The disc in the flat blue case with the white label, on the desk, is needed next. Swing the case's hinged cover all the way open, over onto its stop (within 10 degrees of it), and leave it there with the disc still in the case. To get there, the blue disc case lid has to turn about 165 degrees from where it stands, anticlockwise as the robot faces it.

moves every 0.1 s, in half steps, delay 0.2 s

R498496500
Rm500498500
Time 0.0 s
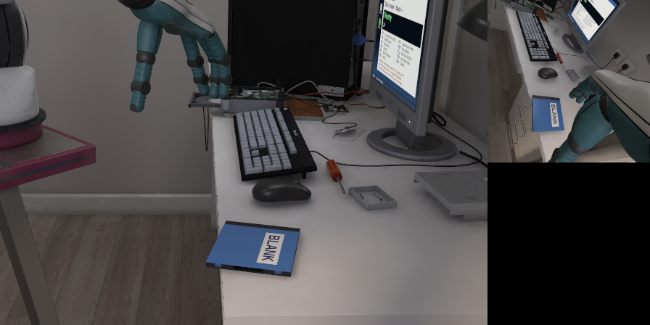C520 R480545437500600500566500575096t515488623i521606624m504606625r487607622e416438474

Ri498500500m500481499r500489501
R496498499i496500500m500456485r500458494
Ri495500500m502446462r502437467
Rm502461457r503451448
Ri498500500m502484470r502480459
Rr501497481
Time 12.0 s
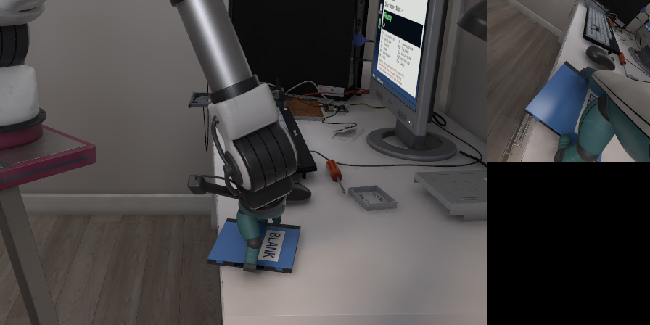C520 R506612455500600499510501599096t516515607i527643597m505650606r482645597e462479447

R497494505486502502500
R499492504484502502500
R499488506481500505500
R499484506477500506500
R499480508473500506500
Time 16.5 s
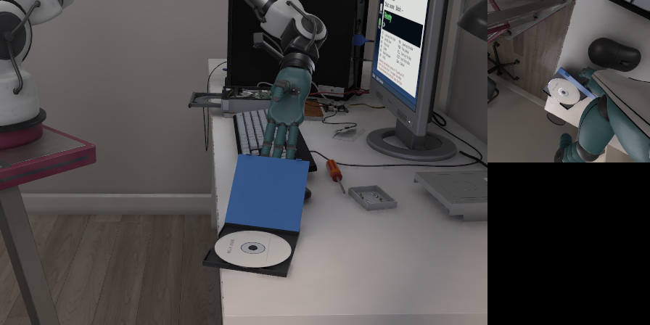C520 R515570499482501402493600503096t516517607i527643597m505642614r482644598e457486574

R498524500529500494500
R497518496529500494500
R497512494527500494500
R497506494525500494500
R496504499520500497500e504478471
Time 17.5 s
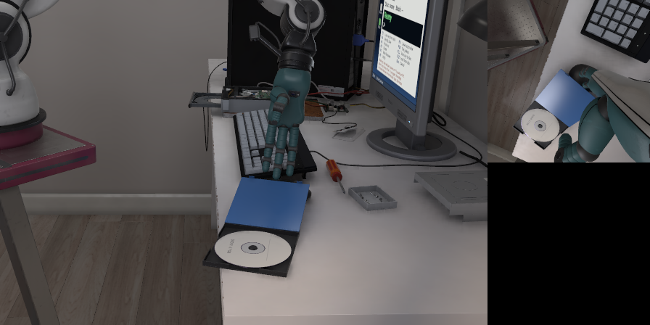C520 R516579500483539409499592539096t516517607i527643597m505642614r482644598e459473558

R499494504
R499488508
R500472512
R500452512
R500432512
R500420510
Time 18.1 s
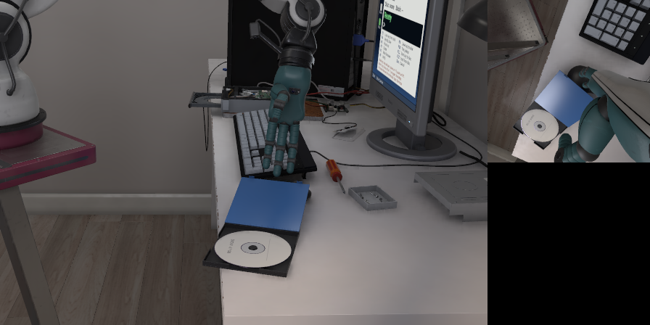C520 R516576502483539409499592539096t516517607i527643597m505642614r482644598e456470558

R497420507
R497436505e475476494
R498460502e486490500
hold
hold
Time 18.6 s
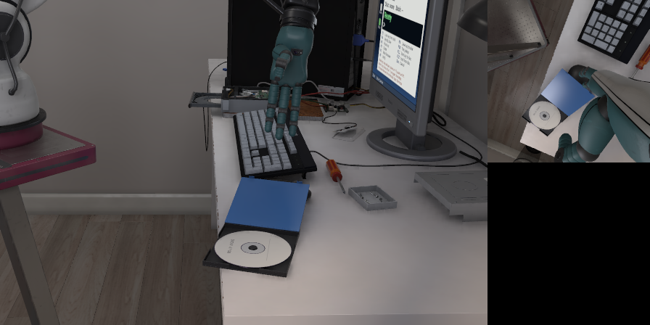C520 R516560504483539410500592540096t516517607i527643597m505642614r482644598e450463555

hold
hold
hold
hold
hold
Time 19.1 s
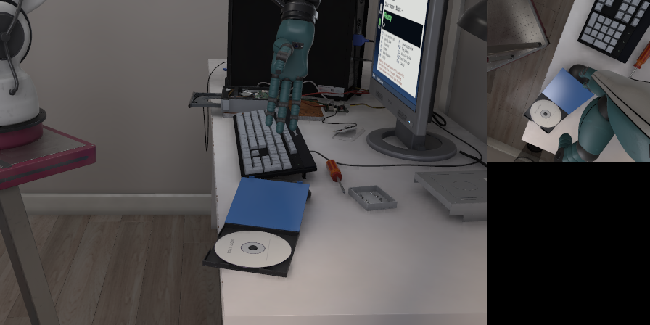C520 R516558504483539409499592539096t516517607i527643597m505642614r482644598e449463556

hold
hold
hold
hold
hold
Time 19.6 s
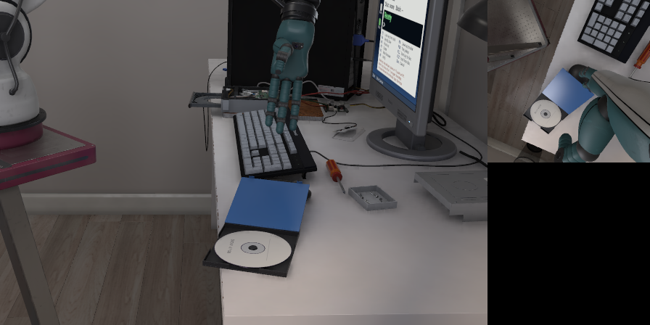C520 R516558504483539409499592539096t516517607i527643597m505642614r482644598e449463556

done
